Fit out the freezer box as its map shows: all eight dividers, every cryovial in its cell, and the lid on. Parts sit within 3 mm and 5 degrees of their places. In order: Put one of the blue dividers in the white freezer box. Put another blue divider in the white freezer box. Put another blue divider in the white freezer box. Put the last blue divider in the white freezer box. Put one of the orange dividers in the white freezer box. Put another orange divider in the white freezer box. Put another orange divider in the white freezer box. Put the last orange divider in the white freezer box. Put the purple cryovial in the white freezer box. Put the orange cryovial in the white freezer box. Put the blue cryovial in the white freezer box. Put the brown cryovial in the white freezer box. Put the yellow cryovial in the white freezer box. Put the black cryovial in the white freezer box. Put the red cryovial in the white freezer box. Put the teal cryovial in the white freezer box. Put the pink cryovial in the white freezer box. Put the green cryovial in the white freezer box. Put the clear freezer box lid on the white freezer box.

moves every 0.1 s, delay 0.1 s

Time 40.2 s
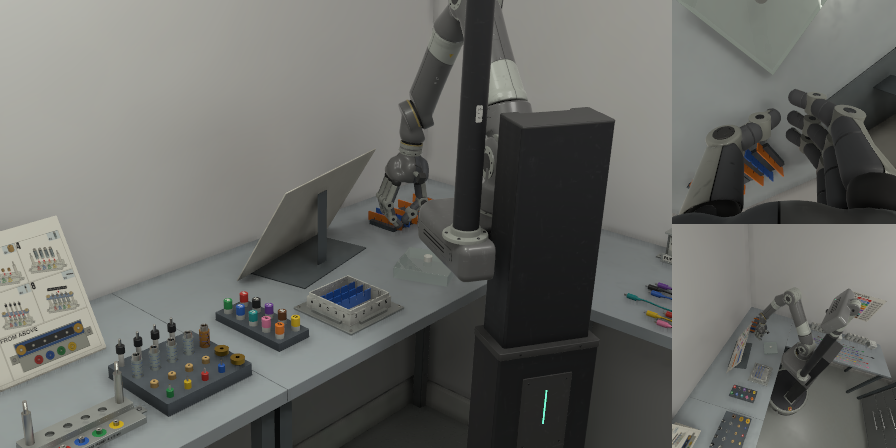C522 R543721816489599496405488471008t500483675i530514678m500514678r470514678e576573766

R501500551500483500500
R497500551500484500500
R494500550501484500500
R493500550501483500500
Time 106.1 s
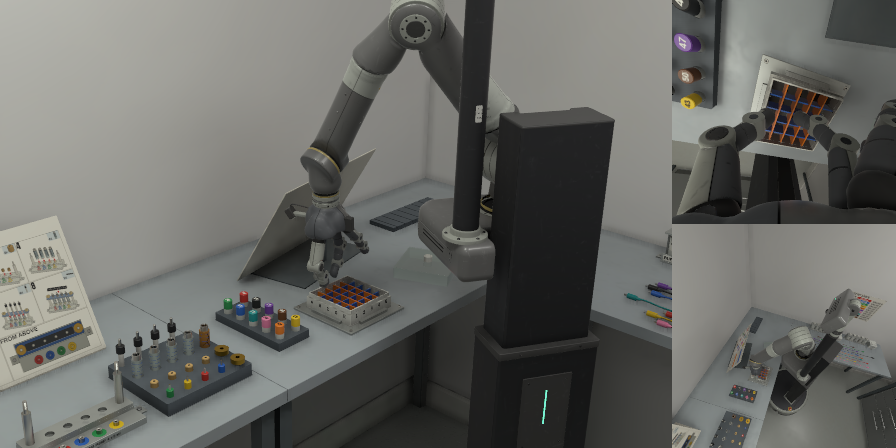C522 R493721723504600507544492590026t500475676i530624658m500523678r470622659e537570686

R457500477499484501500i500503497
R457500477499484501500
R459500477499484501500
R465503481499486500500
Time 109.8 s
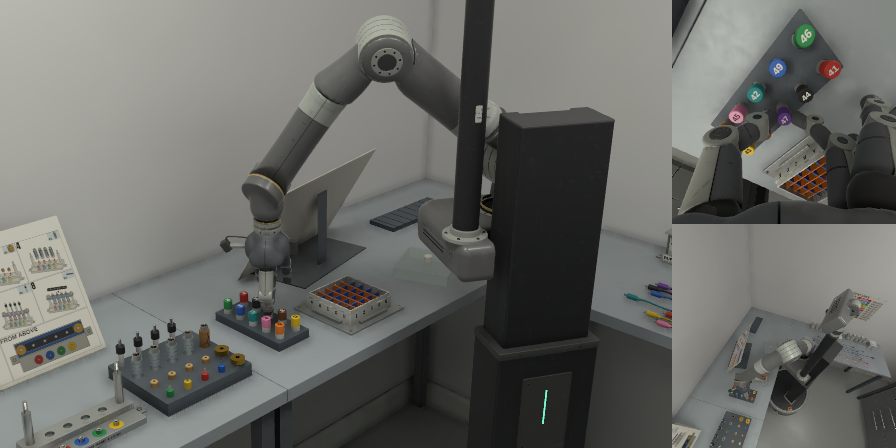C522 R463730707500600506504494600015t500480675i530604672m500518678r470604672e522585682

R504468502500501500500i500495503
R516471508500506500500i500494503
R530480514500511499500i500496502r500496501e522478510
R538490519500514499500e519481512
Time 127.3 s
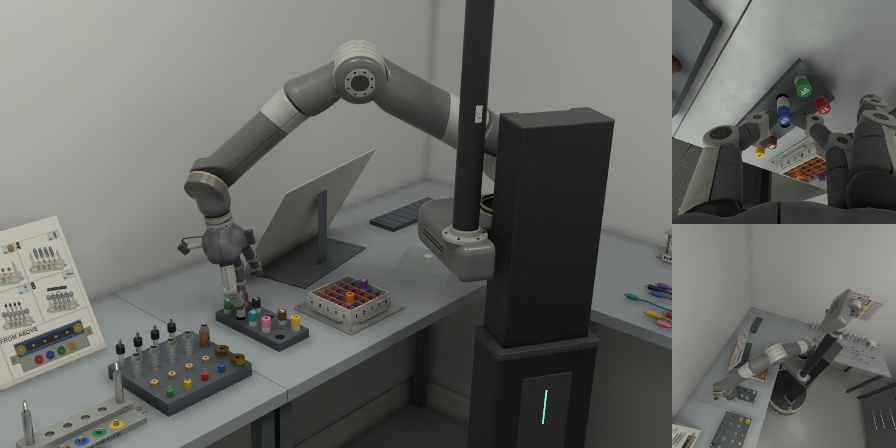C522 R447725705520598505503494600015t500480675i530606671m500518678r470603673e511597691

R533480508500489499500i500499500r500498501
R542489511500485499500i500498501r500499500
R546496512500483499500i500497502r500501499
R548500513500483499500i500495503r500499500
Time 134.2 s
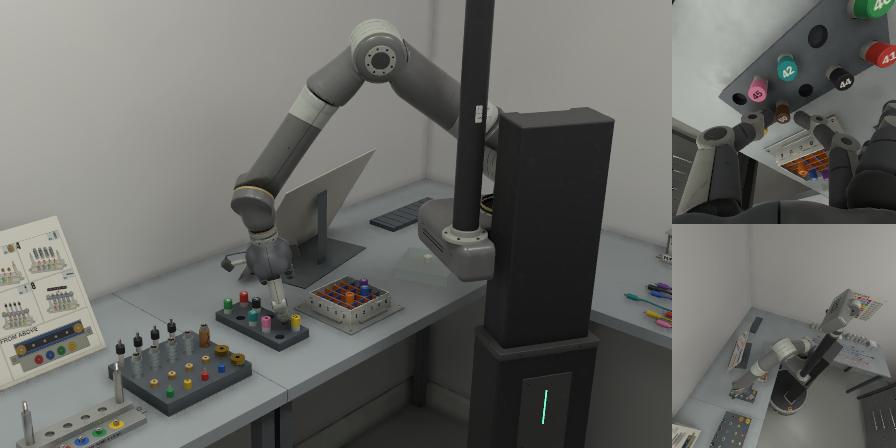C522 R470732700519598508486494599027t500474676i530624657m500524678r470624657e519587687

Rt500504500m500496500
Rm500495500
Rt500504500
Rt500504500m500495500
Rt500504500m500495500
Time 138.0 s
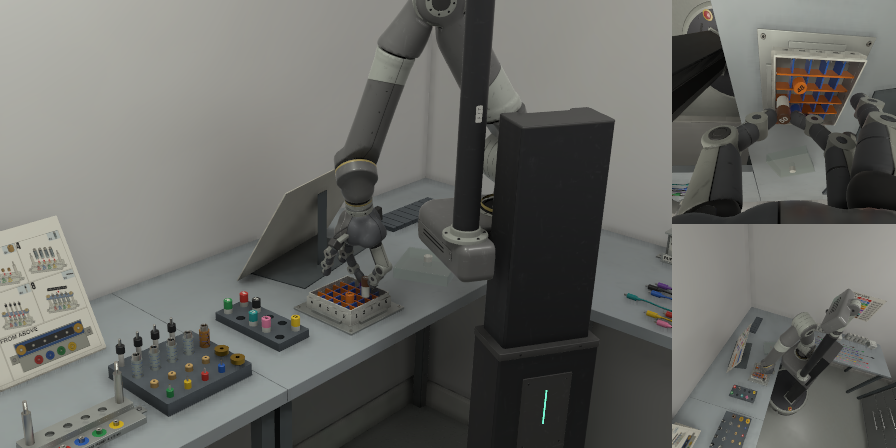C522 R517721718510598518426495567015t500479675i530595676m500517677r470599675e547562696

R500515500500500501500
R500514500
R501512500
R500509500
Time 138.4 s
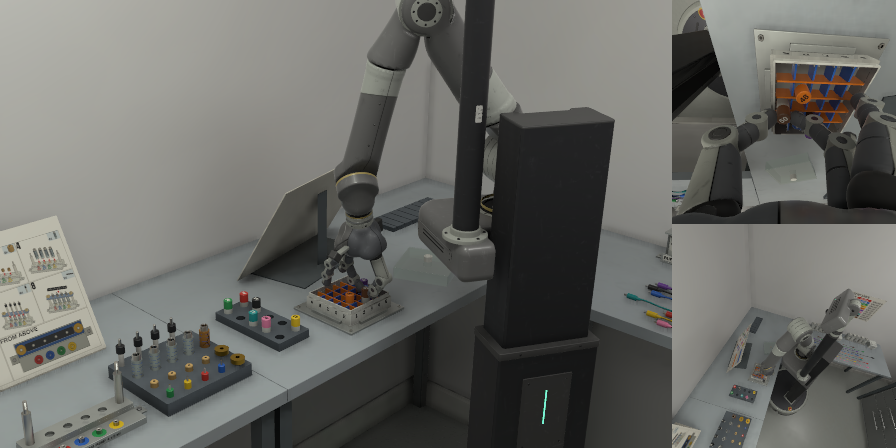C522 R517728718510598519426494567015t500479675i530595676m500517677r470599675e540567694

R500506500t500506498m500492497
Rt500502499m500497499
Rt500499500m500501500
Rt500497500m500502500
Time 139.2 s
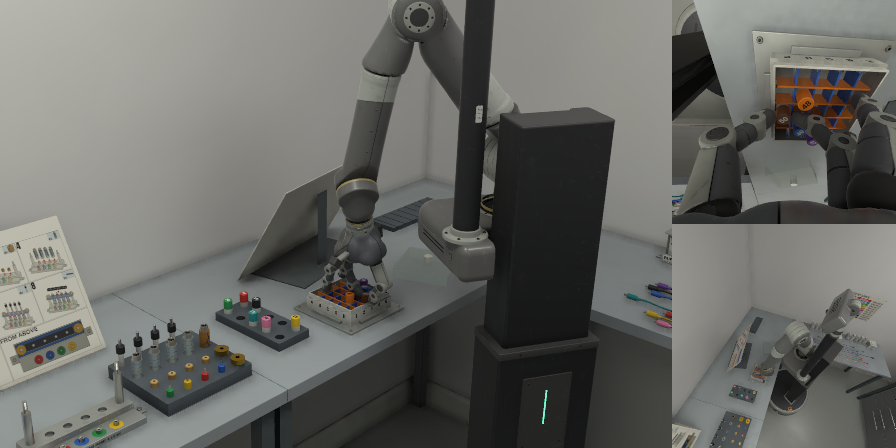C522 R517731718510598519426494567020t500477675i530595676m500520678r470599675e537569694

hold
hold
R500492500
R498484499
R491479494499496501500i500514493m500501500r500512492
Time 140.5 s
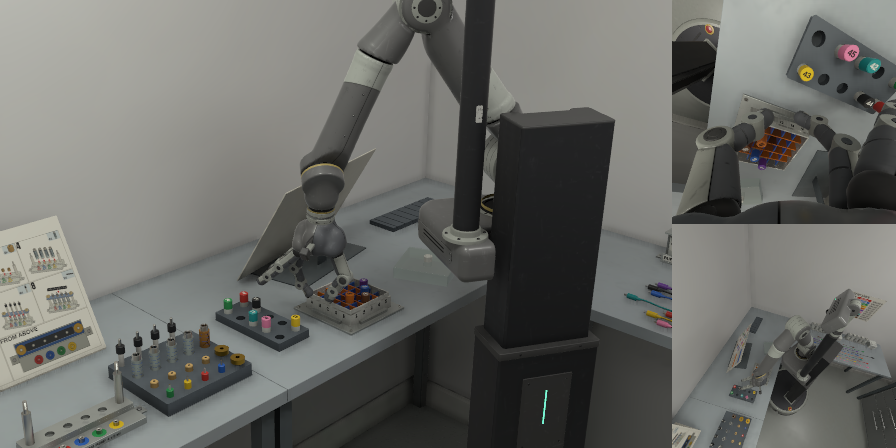C522 R488721699497600507406494534027t500474675i530624658m500524678r470624658e540566699

R473508482496490502500i500502498r500501499
R484509489497494501500i500502498
R493508496498497501500
R499506500r500502498
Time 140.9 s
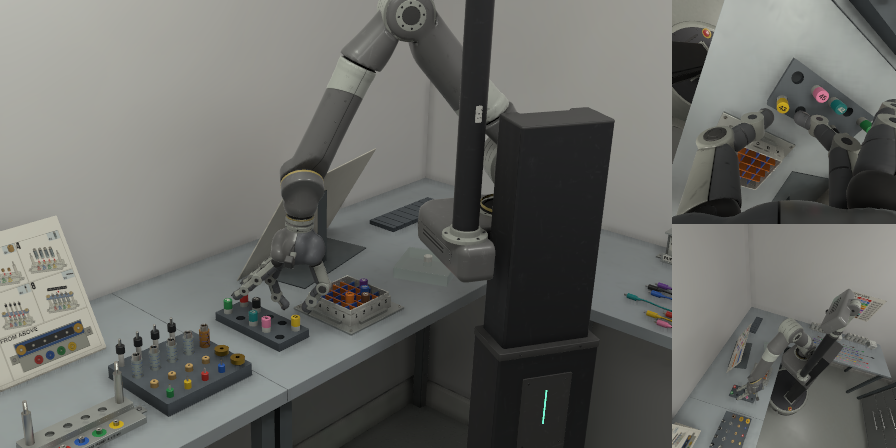C522 R478725693495600502402494521027t500474675i530623659m500524678r470623659e533571701

Ri500503497
R500501499
hold
hold
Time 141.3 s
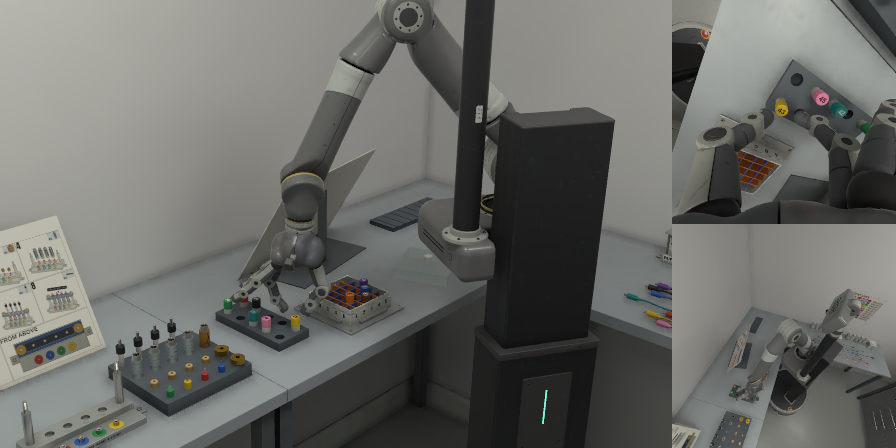C522 R478726693494600501402494521027t500474675i530623659m500524678r470623659e532572701

hold
R501506500r500503497
R501512499
R500514499500500499500
R500512500
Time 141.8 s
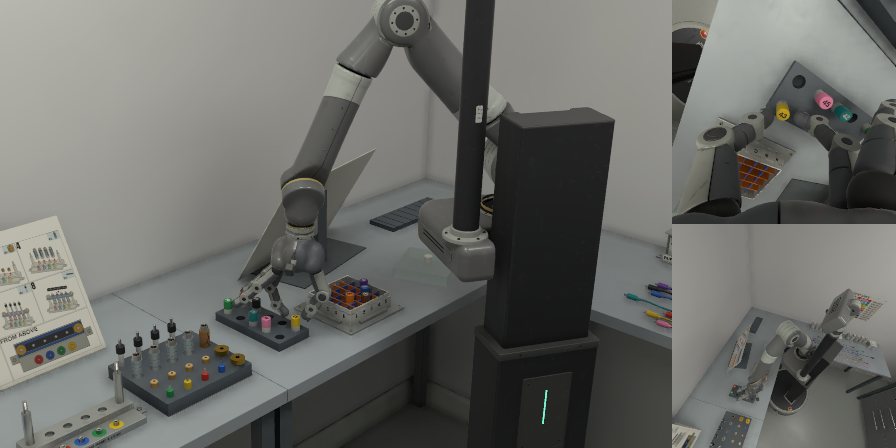C522 R478730692494600501402494521027t500474675i530623659m500524678r470623659e530574701

R501507501
hold
hold
Rt500503500i500502498m500496500r500502498
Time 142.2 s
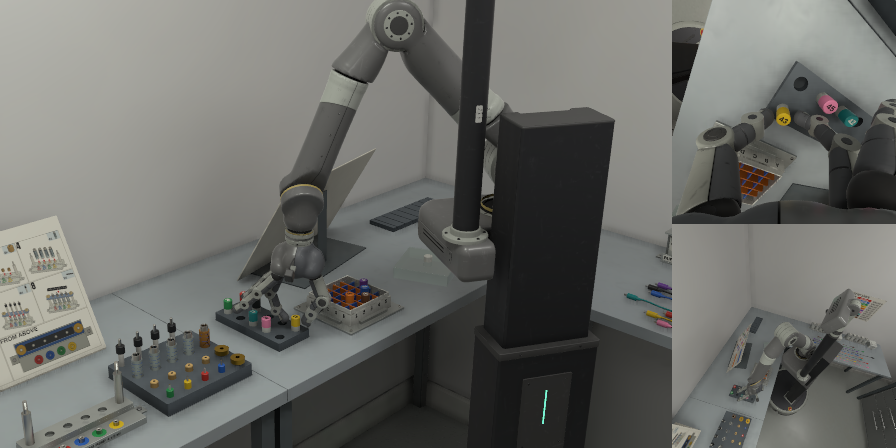C522 R478732692495600501402495521027t500474675i530623659m500524678r470622659e527576700

hold
Rt500504500m500496500
Rt500504500m500496500
Rm500496500
Rt500503500m500496500
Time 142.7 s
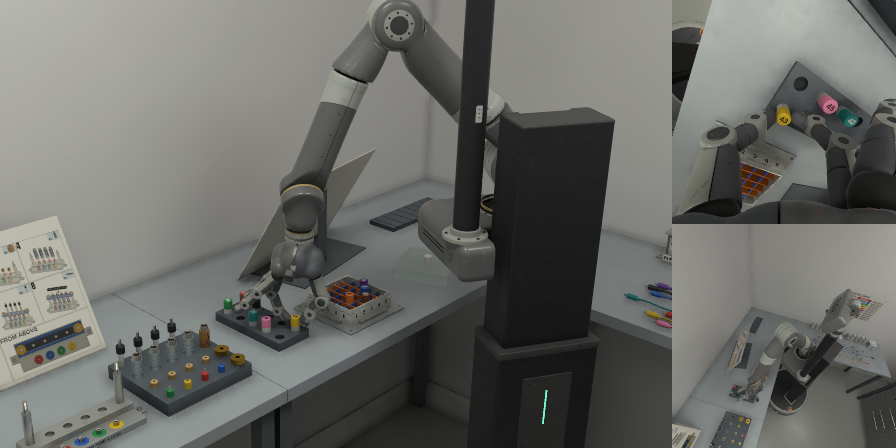C522 R478732692495600501402494521018t500478675i530622660m500519678r470621660e527576700

Rt500501500m500498499
R500500500t500503499i500501499m500493497r500501499
Rt500506498i500496503m500489496r500496503
Ri500493506r500493506
Rt500507497i500492506r500492506
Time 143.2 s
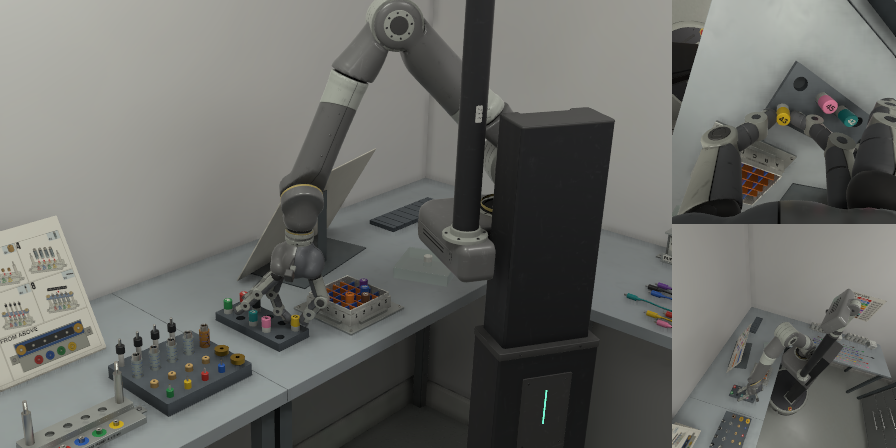C522 R478732692495600501402494521015t500479675i530617664m500517677r470617664e527576700

Ri500494504r500495504
Rr500496503
Rt500507498i500494504m500489496r500495503
Ri500493504r500497502
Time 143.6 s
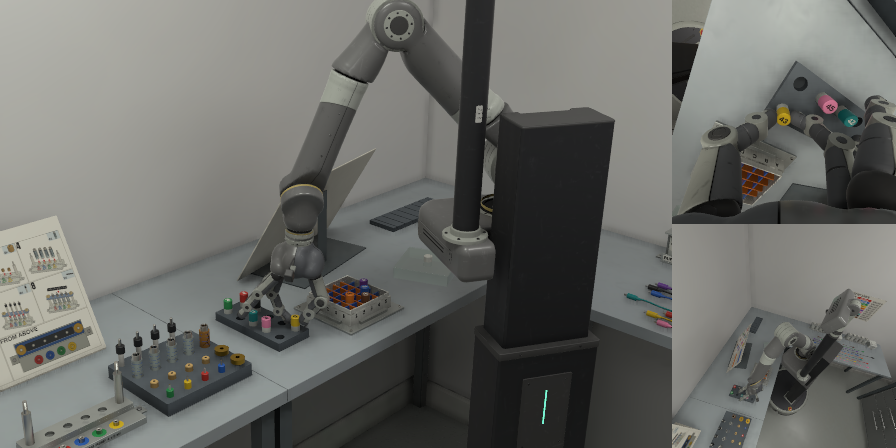C522 R478732692495600501402494521015t500479675i530610669m500517678r470611669e527576700

R500498500
R500492500r500497502
R501483500i500496502r500497501
R501473501
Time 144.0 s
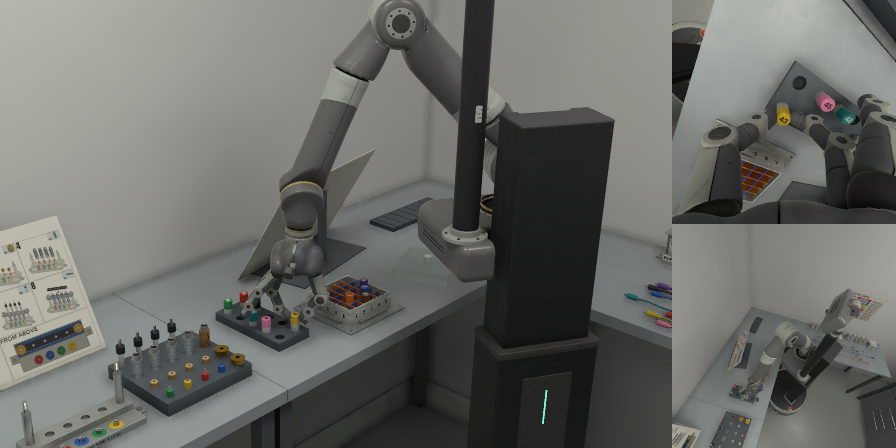C522 R478730692495600501402494521015t500479675i530603673m500517678r470607671e528575701

R502467503500498500500i500496502r500498501
R507471512500493500500i500496502r500494503
R512480522500487500500
R515490528500484500500
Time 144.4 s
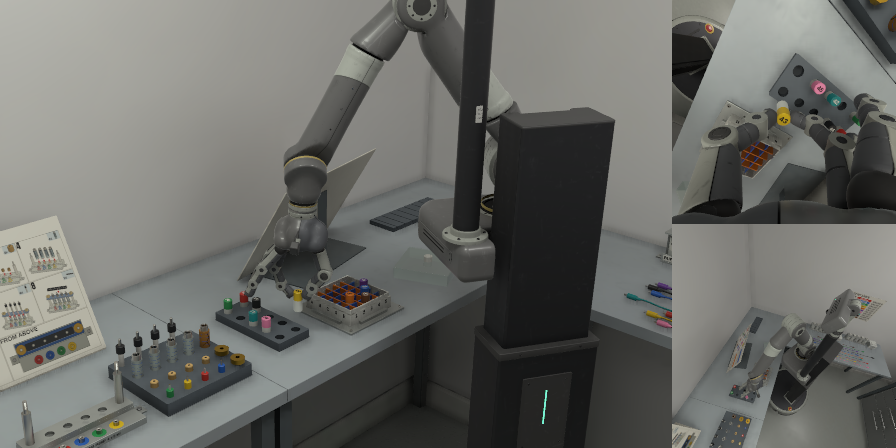C522 R480717696494600501401494513015t500479675i530598675m500517678r470601673e538567704

R516498530500483499500i500498501r500496502
R516501530500483499500
R516500530500483500500
R517500531500483500500
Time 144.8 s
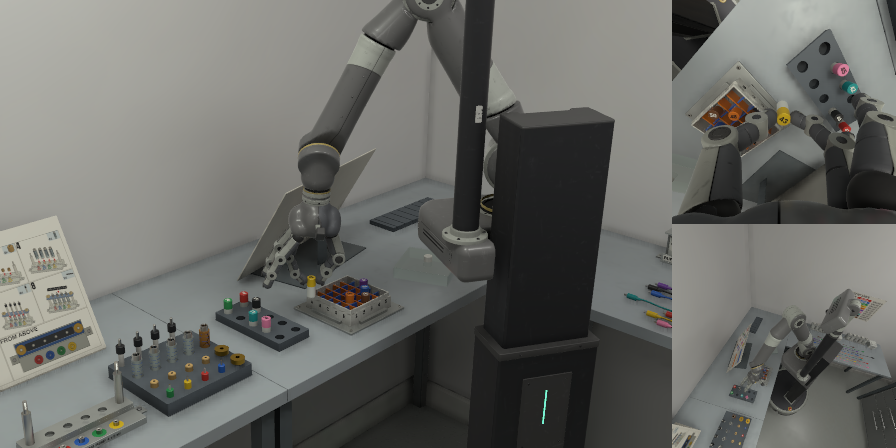C522 R487716709494600499401494487015t500479675i530596676m500517678r470597676e544564714

R517500531500483499500
R516500531500483499500
R517500530500484500500
R517500530500483500500
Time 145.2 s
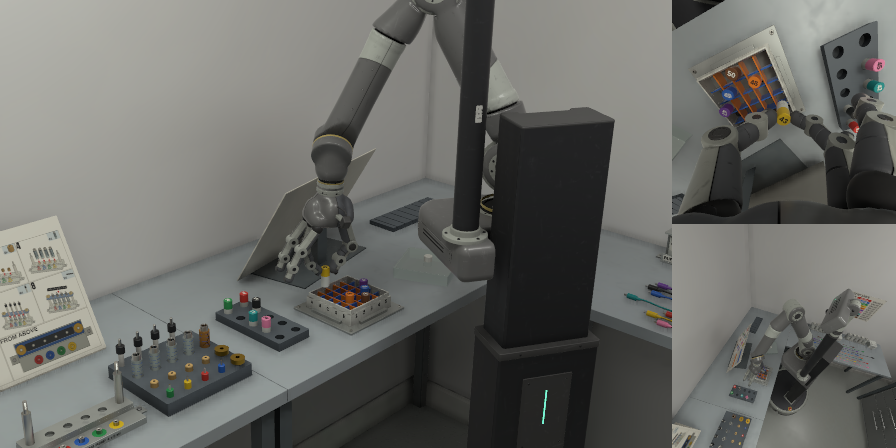C522 R495716723495600498408494461015t500479675i530596676m500517678r470597676e550562724

R517500530500483500500
R516500531500483500500
R515500530500483500500
R514504526501485499500
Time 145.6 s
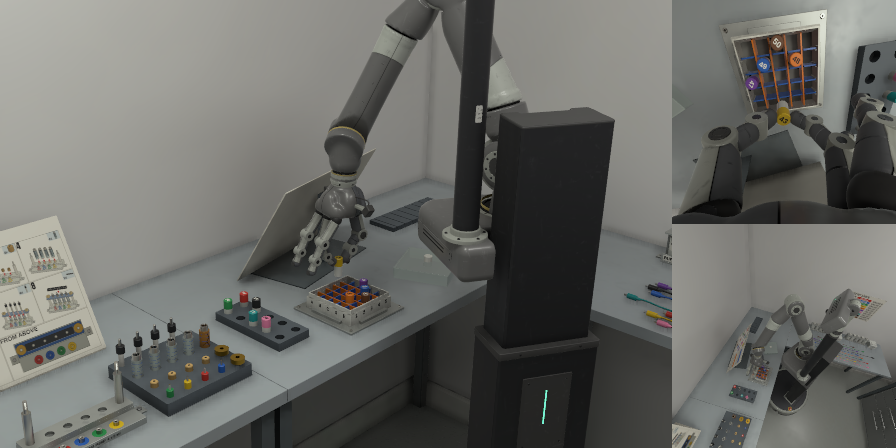C522 R502716737495600496422494438015t500479675i530596676m500517678r470597676e556562733

R512508521501488499500
R507509513500493500500
R503508506500497500500
R502506502
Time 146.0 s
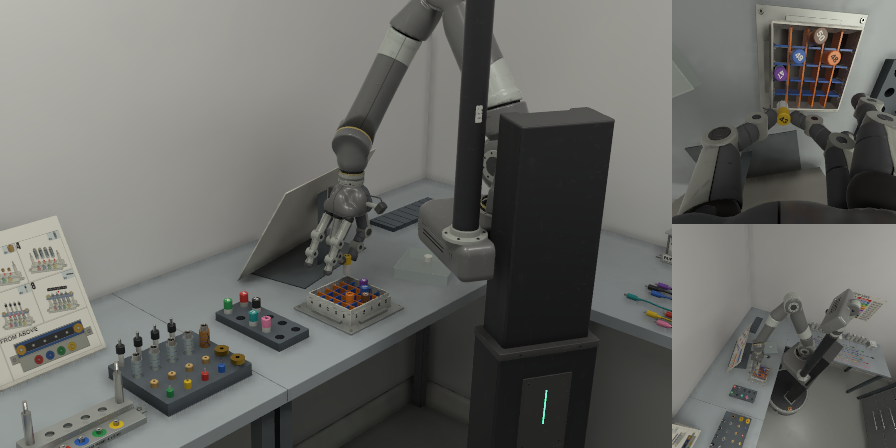C522 R507719744496600495432494427015t500479675i530596676m500517678r470596676e558563740

R500503500
hold
hold
R501505501
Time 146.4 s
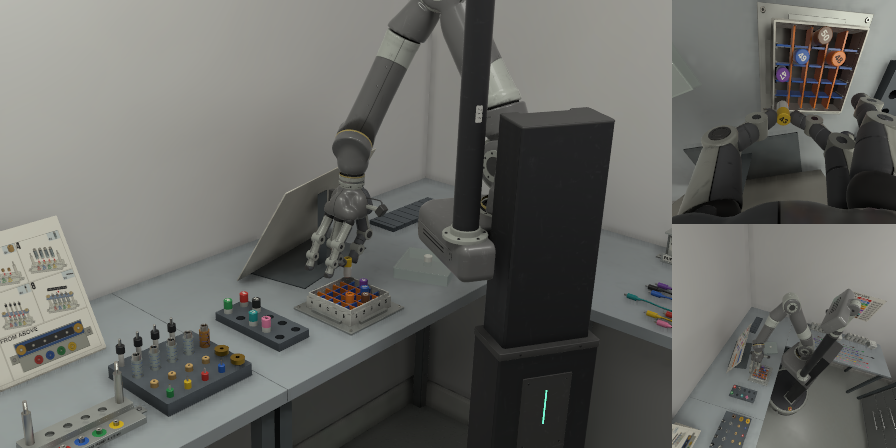C522 R507720745496600496432494426015t500479675i530596676m500517678r470596676e557564741

R501511501
R500515501
R500516501501500501500
R500515500
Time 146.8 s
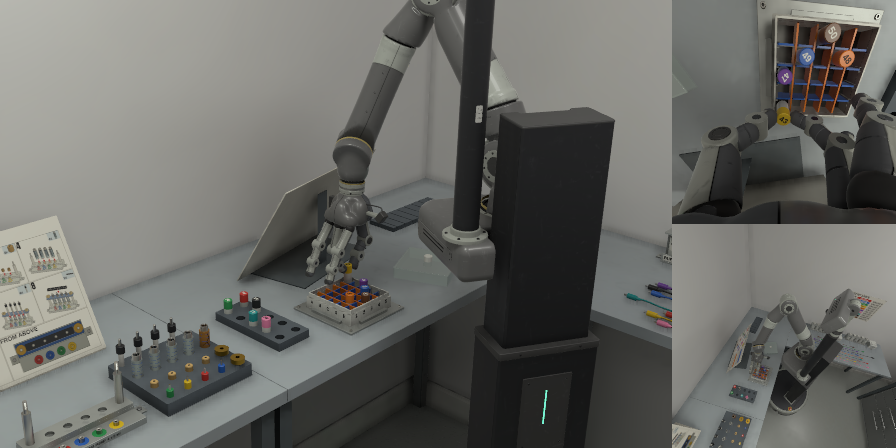C522 R507725745496600496432494426015t500479675i530596676m500517678r470596676e553567743

R501512499
R501509500
R500505500t500505498m500492497r500499500
R500502500t500502499m500497499
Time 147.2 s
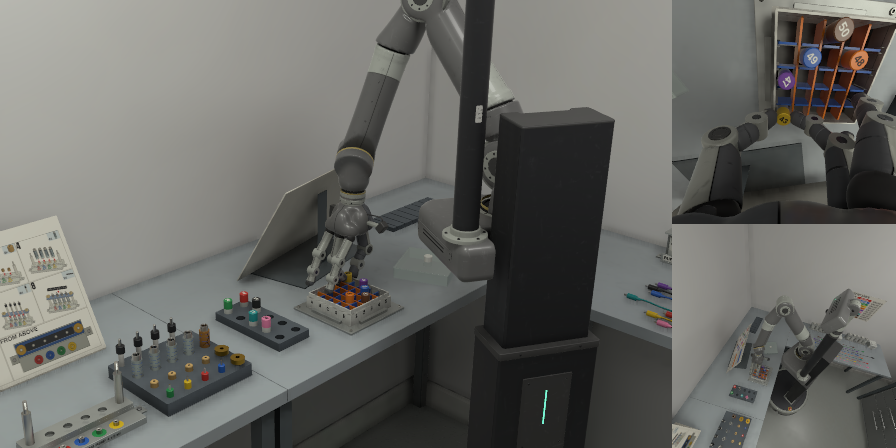C522 R507730745496600496433494426015t500479675i530596676m500517678r470596676e548570744

R500501500t500499500m500501500r500501500
Rt500498500m500502500r500501500
Rt500497500m500502500
hold
Rm500501500
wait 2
R500492500
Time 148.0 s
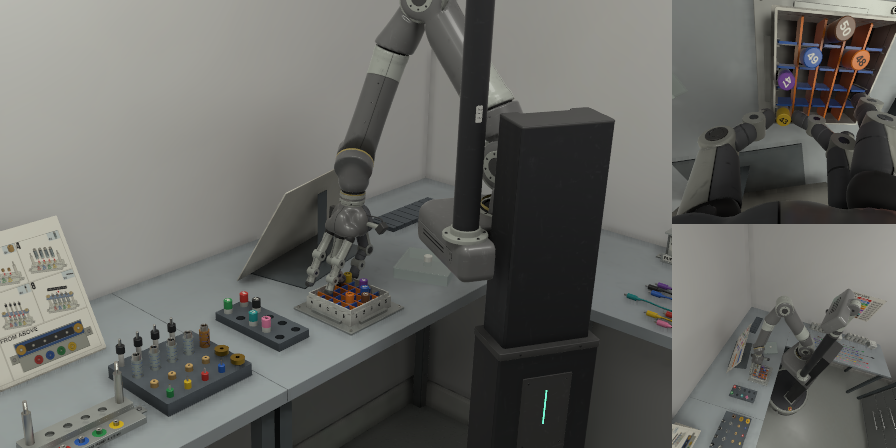C522 R507731745496600497433494426021t500476675i530596676m500520678r470597676e548570744

R500484498
R497479490i500512493m500501500r500511494
R491479480t500498500i500517490m500503500r500519488
R484487468i500516490r500520487
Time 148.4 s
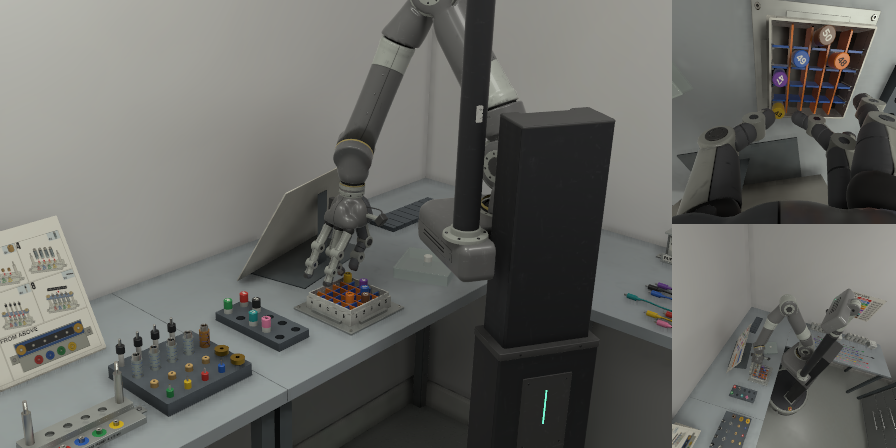C522 R506724742495600497432494426022t500476675i530602673m500521678r470602673e552567741

R479496460t500498501i500516489m500503500r500515490
R474500458i500513490r500511491
R471500461499500500500r500507494
R466500467i500505496
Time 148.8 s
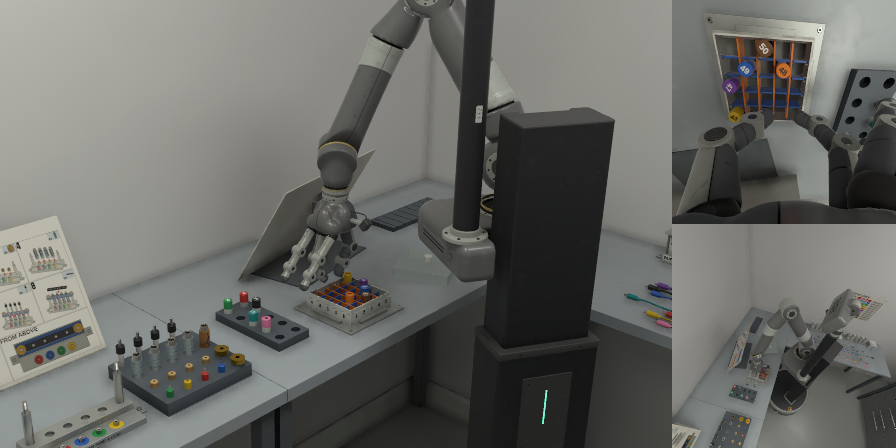C522 R496721725496600497433495426027t500474676i530621660m500524678r470621660e547565732

R461500473499499500500
R457500479i500501499r500501499e476514491
R454500486r500501499
R453500493
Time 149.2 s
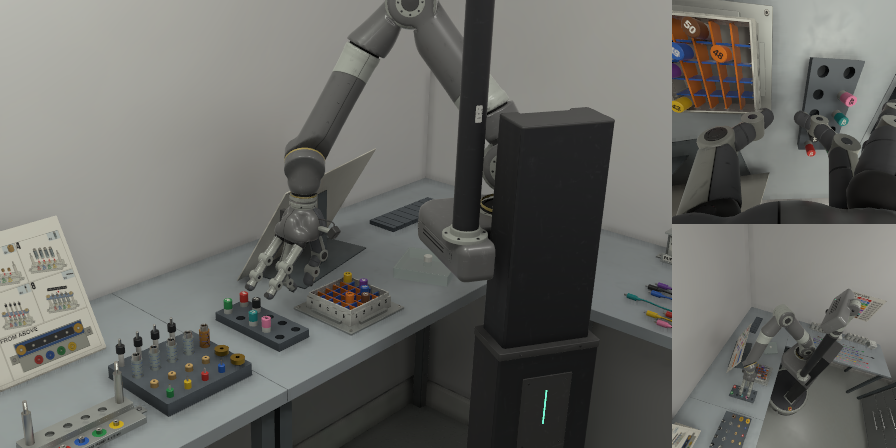C522 R477721714496600496433495426028t500473676i530624658m500524678r470624657e537570727

R453501499i500501499
R459505502
R469508501
R482508501
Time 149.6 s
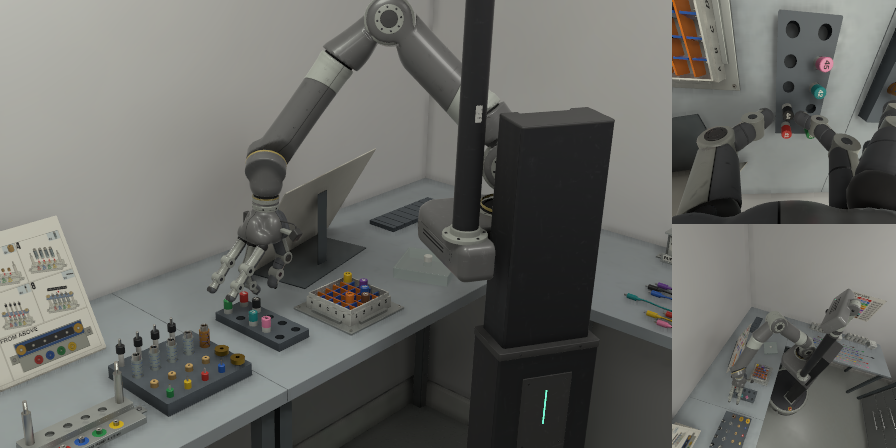C522 R458723713497600496433495426028t500473676i530625657m500524678r470624657e527579727

R493507501
R498505500
R499503500
hold
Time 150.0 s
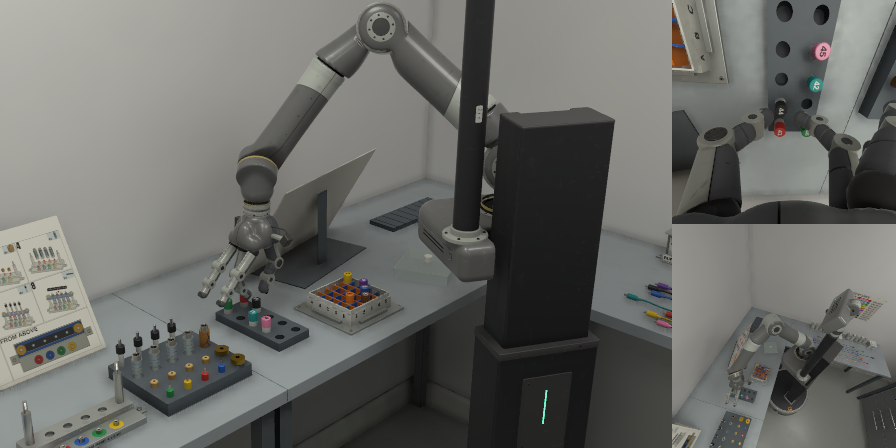C522 R455726713496600496433494426028t500473676i530625657m500524678r470624657e523583728

hold
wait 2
R501506501
R502512502
R502514502
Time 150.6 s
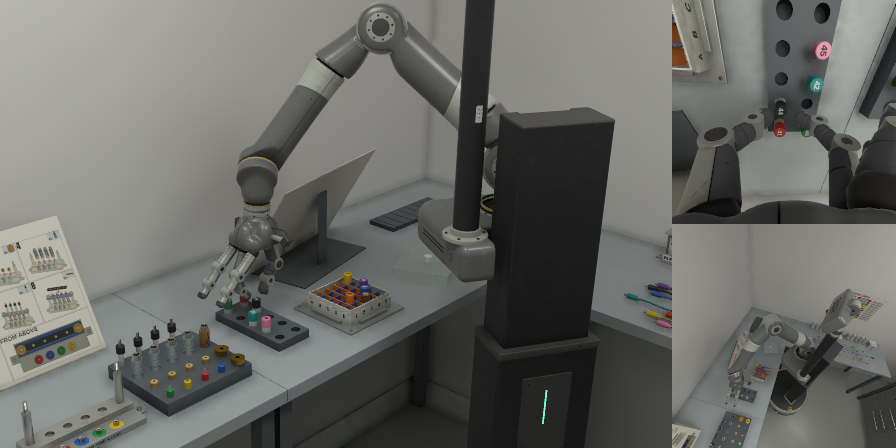C522 R455727713496600496433494426028t500473676i530625657m500524678r470625657e522584728

R501512501
R500506500
R500501500
hold
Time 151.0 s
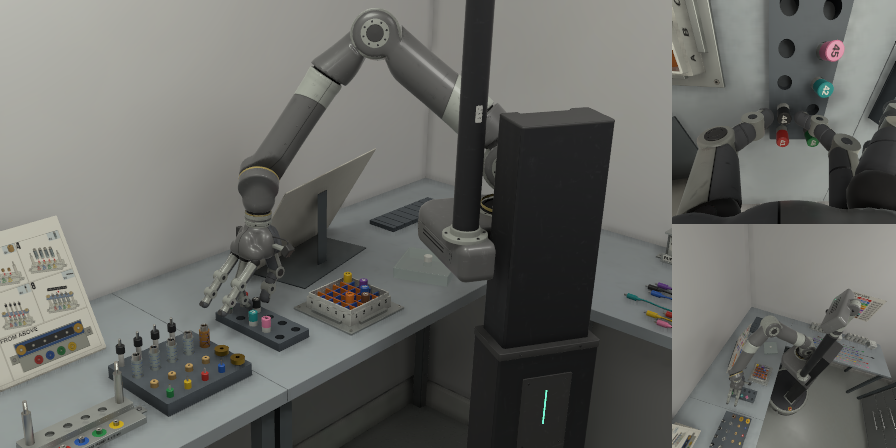C522 R455732714496600496433494426028t500473676i530625657m500524678r470625657e520587728

Rt500506500m500495500
R500500500
hold
Rt500506500m500495500
Rt500503500m500499500
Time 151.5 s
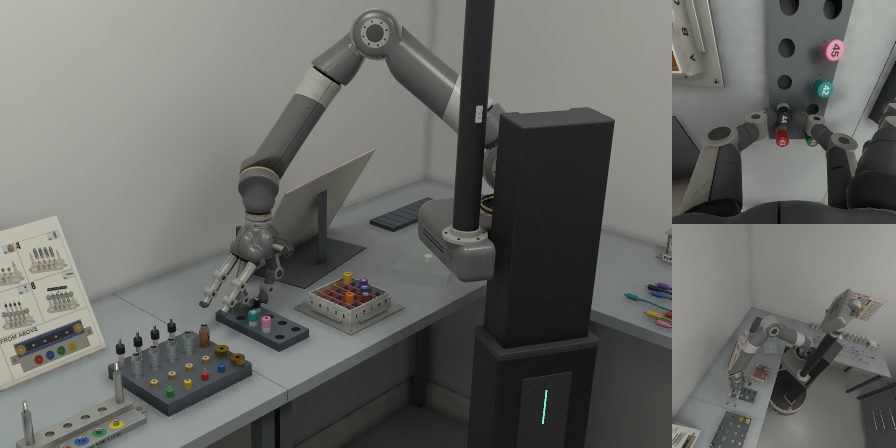C522 R455732714496600496433494426019t500478676i530625657m500520678r470625657e520587728

Rt500503499i500499501m500496499r500499501
Rt500505497i500494505m500491496r500494505
Rt500507497i500493506m500487495r500493506
Ri500492506r500492506
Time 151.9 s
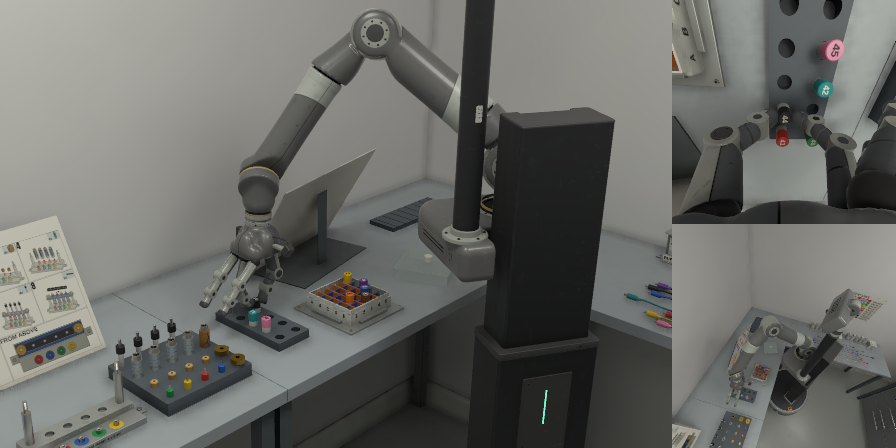C522 R455732714496600496433494426016t500480676i530623658m500520678r470623658e520587728

Rt500507497i500492506r500492506
Ri500492506r500492506
Ri500492505r500492505
Ri500492505r500492505
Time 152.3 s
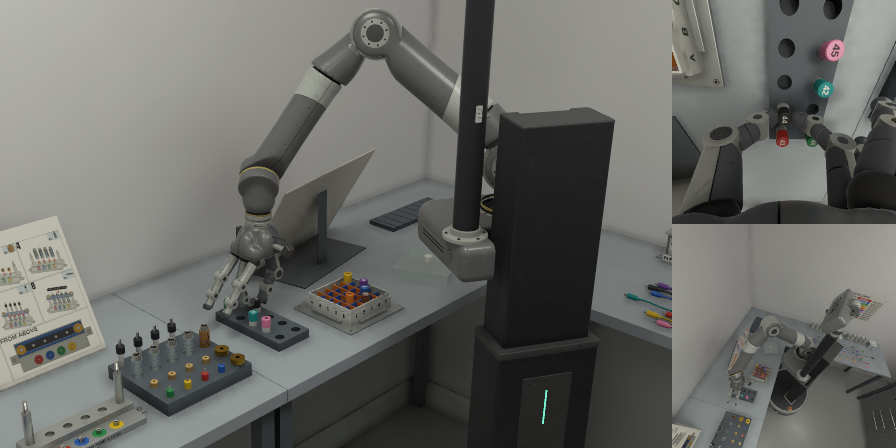C522 R455732714496600496433494426015t500480675i530613666m500519678r470613666e520587728

R500496500t500507498i500492505r500492505
R500489500i500492505r500492505
R501479500i500492505r500492505
R502469500500500499500i500493504r500492504
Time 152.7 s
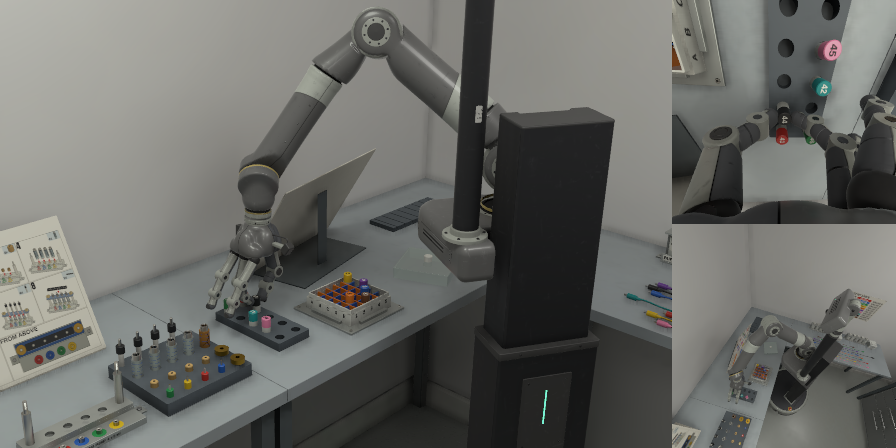C522 R455730714496600496433494426015t500480676i530604672m500519678r470604672e521586728

R510468500
R524473500
R537482500
R545491501
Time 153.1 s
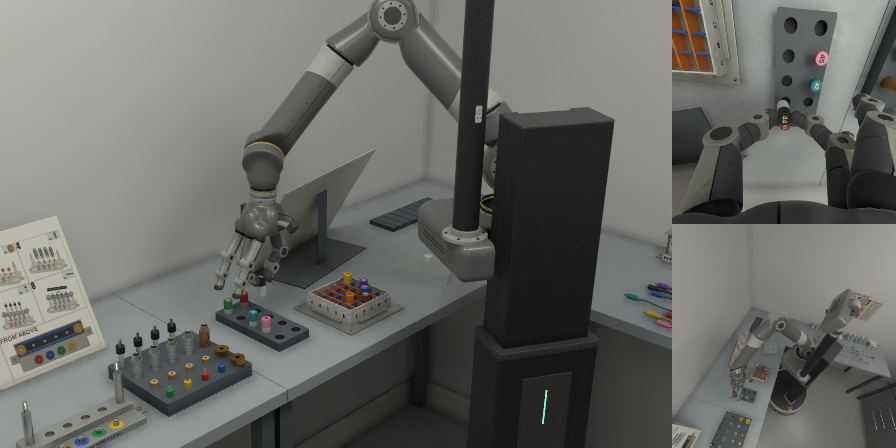C522 R460717714496600496433494426015t500480676i530597676m500519678r470596676e530576728

R547498503
R547500505r500498501
R546500512
R543501521
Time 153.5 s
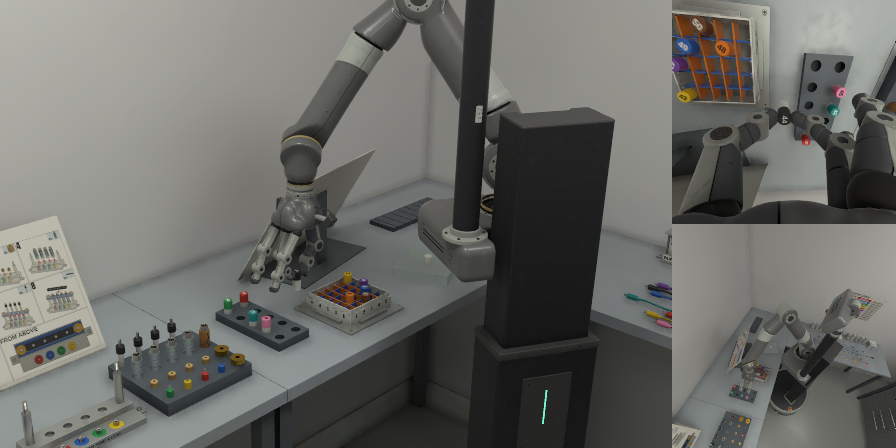C522 R481715715496600496433494426015t500480676i530597676m500519678r470596676e543567727

R536504525
R527508523
R517510517500501500500
R508510508
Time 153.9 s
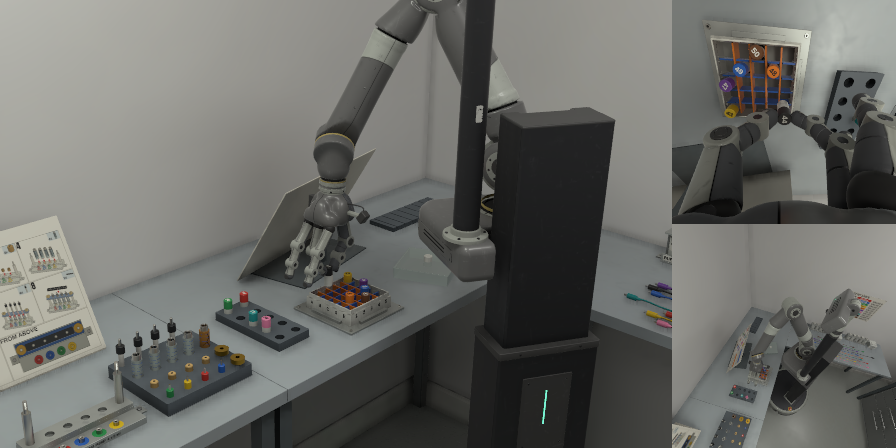C522 R497717725496600495433494426015t500480676i530597676m500519678r470594677e551563731

R502507503
R500504501
hold
hold
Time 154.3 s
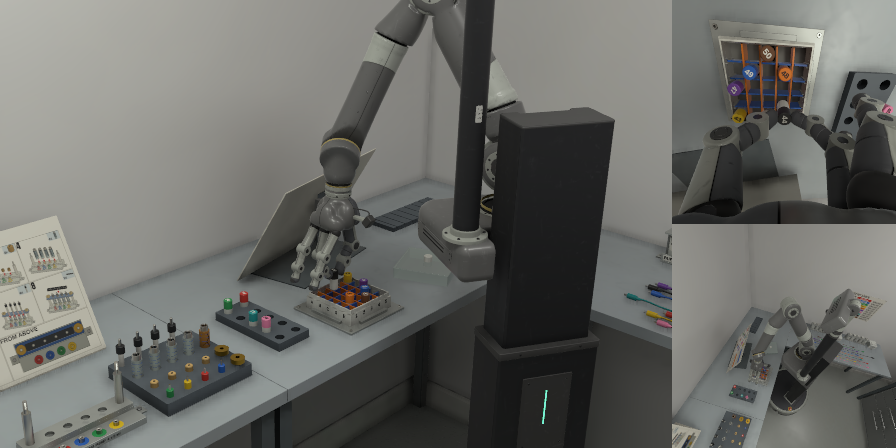C522 R499720727496600495432494427015t500480676i530597676m500519678r470594677e550564732

hold
R499506500
R499512501
R499515501
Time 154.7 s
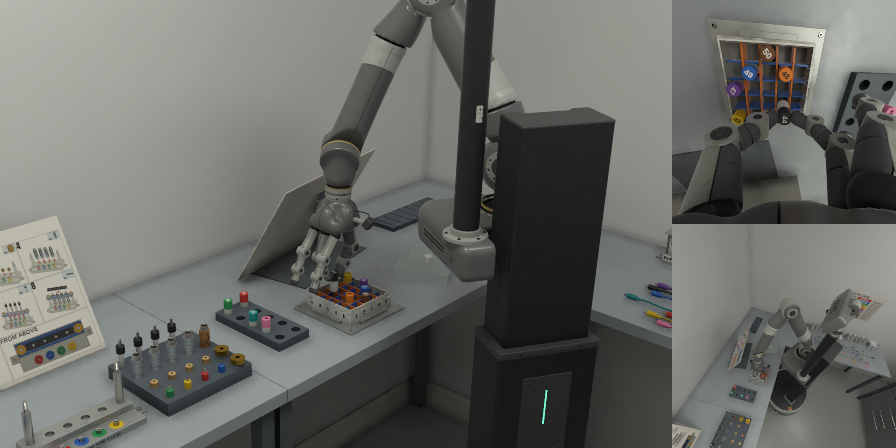C522 R499722727496600496433494426015t500480676i530597676m500519678r470594677e549565733

R499516500
R500515499
R501512500
R501509500
